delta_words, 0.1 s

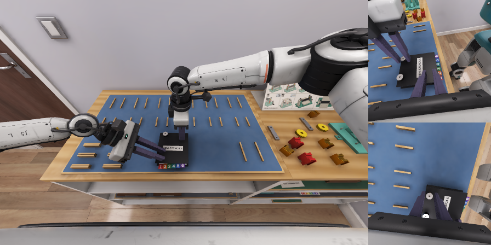R -8 445 309, 0 100 1, 0 1 -100, 30. L -89 444 211, 71 71 0, -1 0 -100, 20. Base. Head 0 50. Camera 1354, 0 77 64, 100 0 0

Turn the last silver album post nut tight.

R right 0 ccw 6 L down 2 tipaway 0 B500500500 E501500
